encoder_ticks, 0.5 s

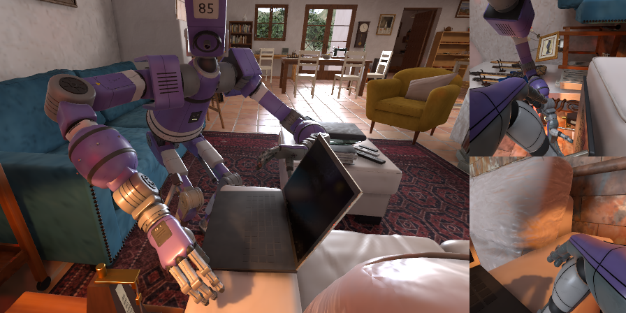R joints -41 114 48 88 142 12 -1, 685 -353 219, 44 47 -77, 88 -38 27, 90, tips 9 -4 124, 21 101 126, 4 101 125, -12 102 121. L joints 82 36 -49 90 133 -59 -133, 544 -13 256, 39 -81 -45, 68 58 -45, 96, tips 16 14 122, 21 -106 124, 4 -106 125, -12 -106 121. Torso joints 155. Camera 981 -541 624, -70 58 -41, 63 77 1
1584,3347,2597,3047,3665,2186,2032,90,9,-4,124,21,101,126,4,101,125,-12,102,121,2984,2462,1486,3070,3566,1377,532,96,16,14,122,21,-106,124,4,-106,125,-12,-106,121,155

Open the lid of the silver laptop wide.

1568,3348,2605,3049,3653,2197,2035,96,11,-12,122,21,101,126,4,101,125,-12,101,121,2970,2469,1494,3078,3565,1385,528,96,15,8,124,21,-106,124,4,-107,125,-12,-107,121,155
